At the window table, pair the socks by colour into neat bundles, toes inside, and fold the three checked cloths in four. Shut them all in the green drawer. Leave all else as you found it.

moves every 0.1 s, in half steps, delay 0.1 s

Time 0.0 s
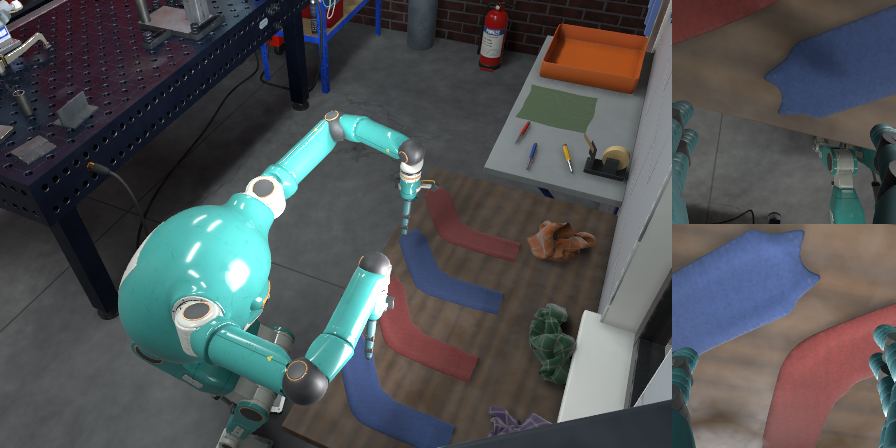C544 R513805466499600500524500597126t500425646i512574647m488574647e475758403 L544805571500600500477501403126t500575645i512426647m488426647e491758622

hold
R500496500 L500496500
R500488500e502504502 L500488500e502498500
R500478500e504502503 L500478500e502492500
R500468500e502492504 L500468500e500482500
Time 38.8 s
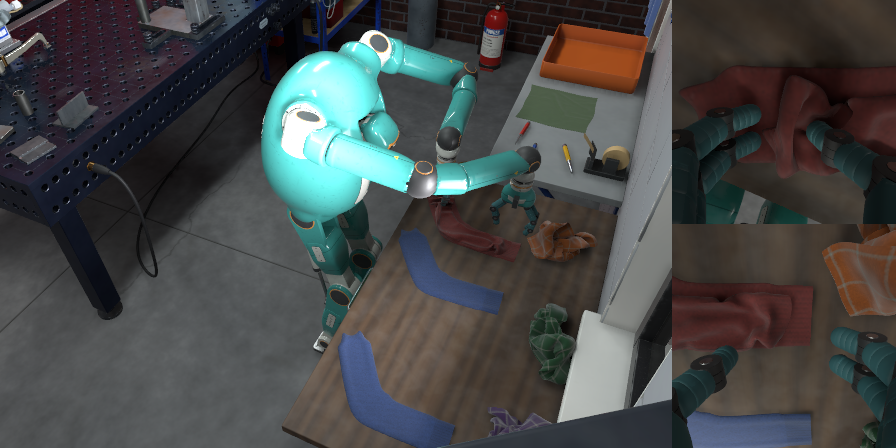C544 R615798549500600500590500456069t500456646i512542647m488543647e544733526 L575819603500600500505500400034t500526645i512475646m488475647e596751674

hold
Lt500499500i500501500m500501500
Lt500494499i500505499m500505499
Lt500498500i500501500m500501500
Lt500492498i500506499m500506499
Lt500500501i500500501m500500501
Lt500494498i500505499m500505499
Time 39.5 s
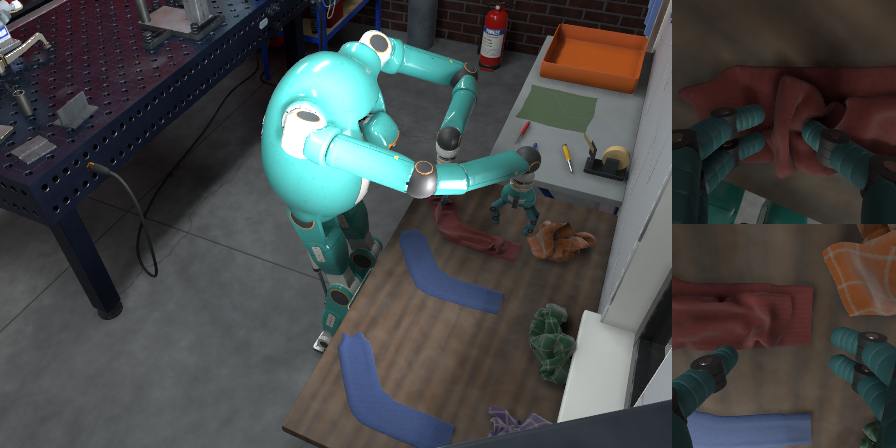C544 R615798549500600500590500456069t500456646i512542647m488543647e544733526 L575819603500600500505500400025t500521644i512479646m488479646e596751674

Lt500502501i500499500m500499500
Lt500495499i500505499m500505499
Lt500501502i500500501m500500501
Lt500497500i500502500m500502500
Lt500501501i500500501m500500501
Lt500496499i500503500m500503500
Lt500490497i500508498m500508498
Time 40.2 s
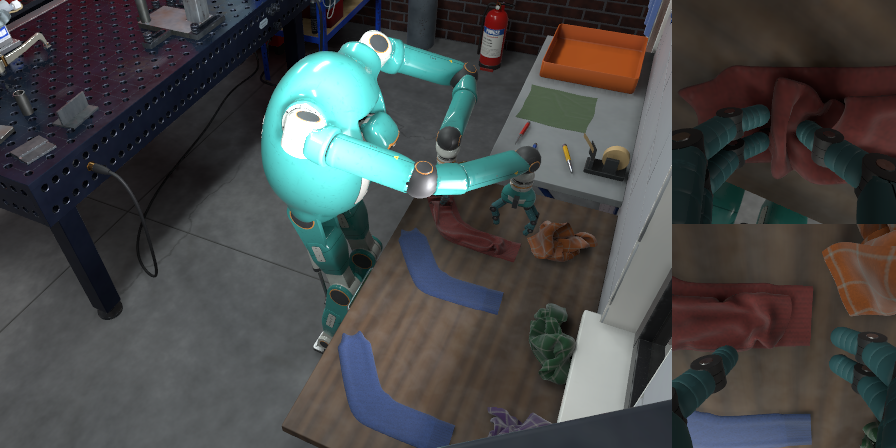C544 R615798549500600500590500456069t500456646i512542647m488543647e544733526 L575819603500600500505500400020t500518645i512481646m488482646e596751674

Lt500499500i500501500m500501500
Lt500495499i500505499m500505499
Lt500490496i500508497m500508497
Lt500482491i500514494m500515494
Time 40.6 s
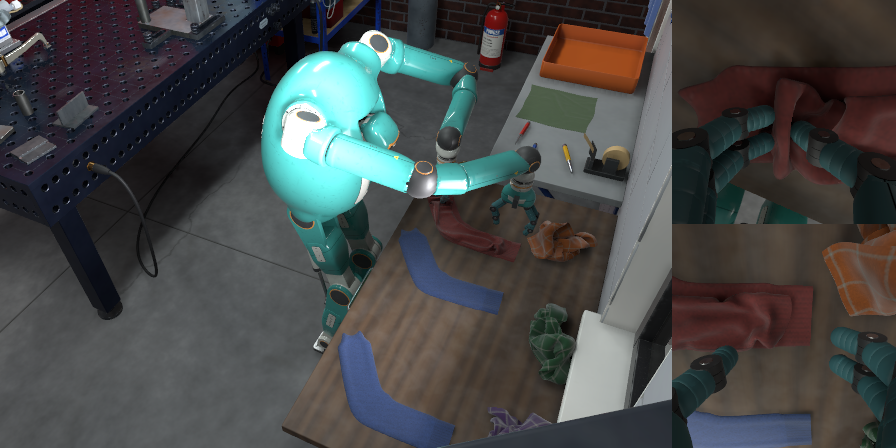C544 R615798549500600500590500456069t500456646i512542647m488543647e544733526 L575819603500600500505500400009t500512644i512486646m488486646e596751674

Lt500483492i500514495m500514495
Lt500486493i500512495m500512495
Lt500486493i500512495m500512495
Lt500485492i500513495m500513495
hold
hold
Lt500484491i500514494m500513494
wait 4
L500498504
L499498507500498500500
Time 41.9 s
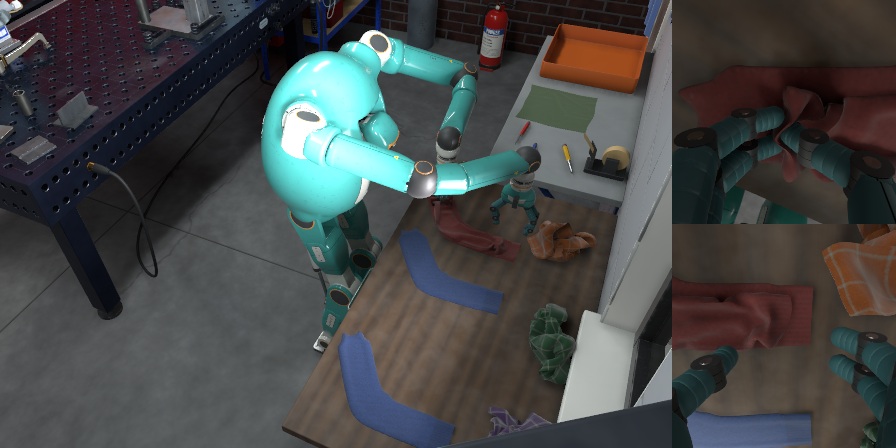C544 R615798549500600500590500456069t500456646i512542647m488543647e544733526 L575819603500600500505500400000t500506642i512492644m488493644e596751674

L499496512500496500500
L500494513500496500500
L499494516500496500500
L497496517500496500500
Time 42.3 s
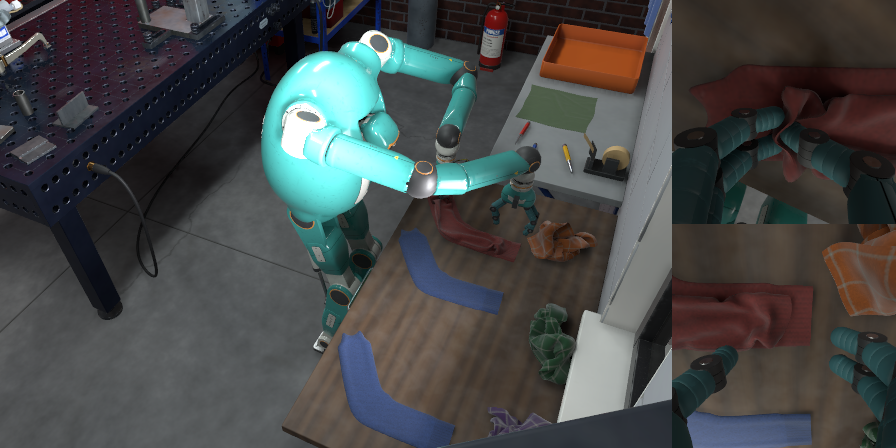C544 R615798549500600500590500456069t500456646i512542647m488543647e544733526 L575818606500600500507500400000t500506642i512492644m488493644e596750676

L497498517500496500500
L499498516500496500500
L498500514500496500500
L498502514500496500500
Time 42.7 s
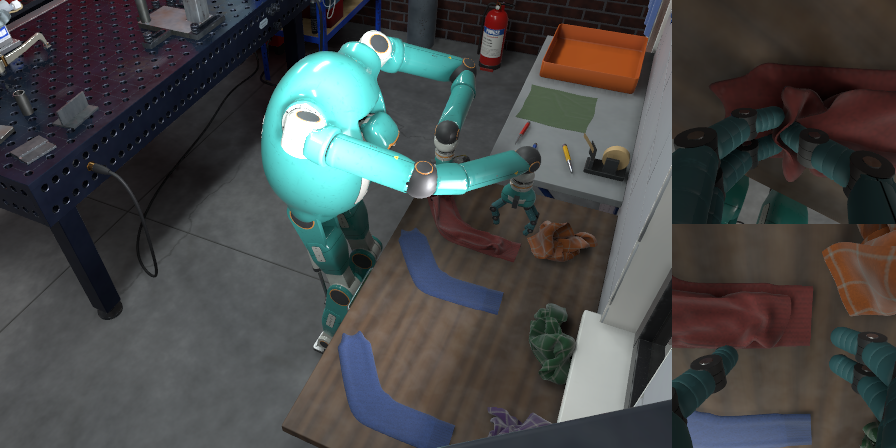C544 R615798549500600500590500456069t500456646i512542647m488543647e544733526 L574817609500600500510500401000t500506642i512492644m488493644e595750680

L497504517
L499504516500498500500
L499502512500498500500
L500502509500498500500
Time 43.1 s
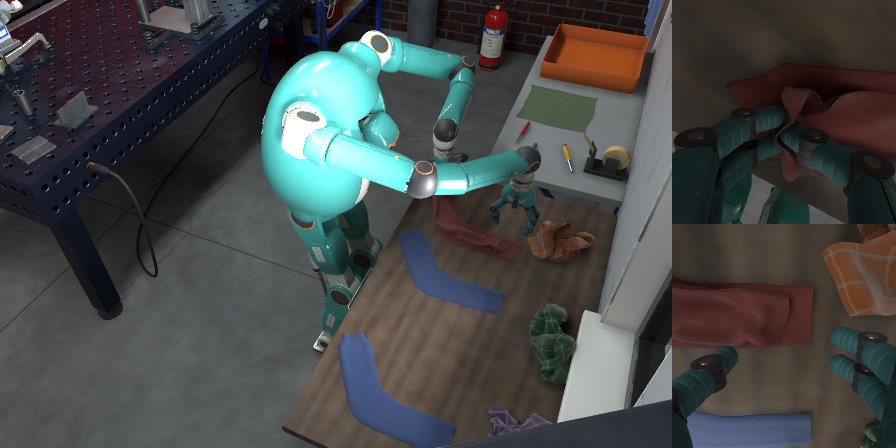C544 R615798549500600500590500456069t500456646i512542647m488543647e544733526 L573818613500600500513500401000t500506642i512492644m488493644e595749683

hold
hold
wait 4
L499500498t500485493i500512495m500512495
Lt500494498i500506498m500505498
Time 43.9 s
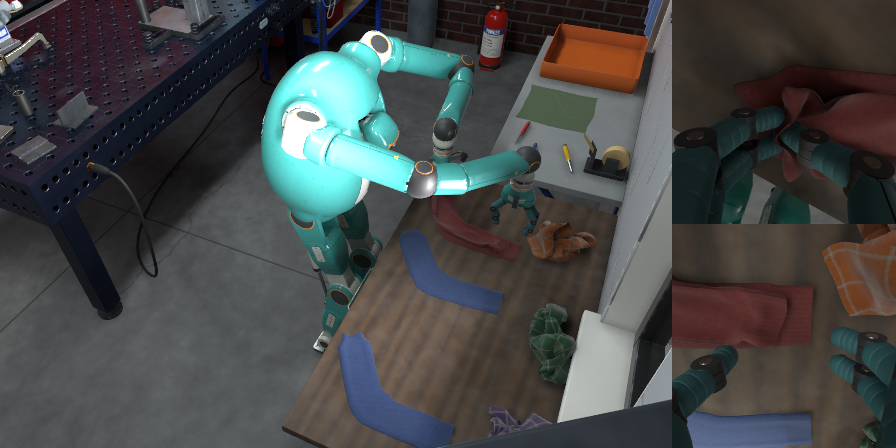C544 R615798549500600500590500456069t500456646i512542647m488543647e544733526 L573818614500600500514500401000t500506642i512492644m488493644e595749685

L499500498t500505502i500497501m500496501
Lt500509503i500494502m500493502
L501498497t500513503i500490502m500490502
L501498497i500492501
